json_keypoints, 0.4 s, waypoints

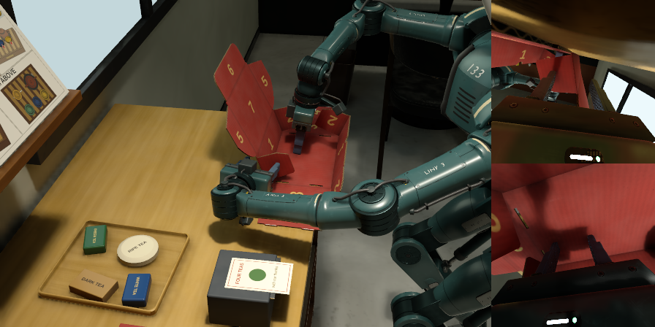R 494 -33 816, 13 0 -99, 2 100 0, 54. L 565 130 850, -17 -96 -21, 98 -18 1, 64. Base. Camera 357 1251 1644, 18 -80 -57, -98 -20 -3
{"right": {"points": [478.3, -32.9, 934.9, 493.5, -70.6, 816.0, 494.8, 3.7, 815.8]}, "left": {"points": [585.2, 246.1, 875.3, 606.4, 123.1, 850.8, 523.5, 137.9, 849.6]}, "base": [0.0, 0.0, 0.000]}

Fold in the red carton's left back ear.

{"right": {"points": [478.8, -32.2, 924.9, 493.4, -70.7, 806.2, 494.9, 4.0, 805.7]}, "left": {"points": [576.7, 230.7, 874.3, 584.3, 109.9, 850.3, 528.1, 120.1, 849.5]}, "base": [0.0, -0.4, 0.000]}
